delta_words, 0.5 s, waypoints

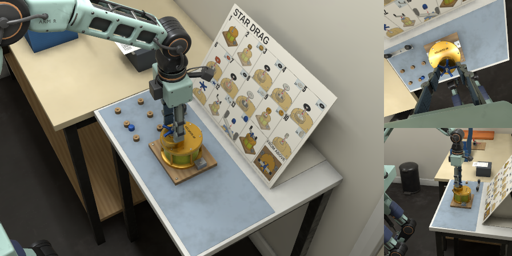R -35 931 801, 0 100 1, 43 0 -90, 50. Base. Camera 1857, 1 76 65, 100 -1 0

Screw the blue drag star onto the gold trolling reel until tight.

R left 2 cw 66 close 6 B500500500
